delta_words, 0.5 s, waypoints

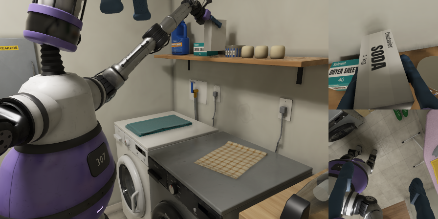R -52 -53 393, 0 100 0, -26 0 -97, 100. L 287 -92 1440, 72 47 51, 58 0 -81, 58. Camera 582, -1 26 96, 100 3 0

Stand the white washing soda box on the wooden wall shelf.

R left 1 near 1 tipaway 0 L left 1 down 7 near 2 tipaway 0 close 5
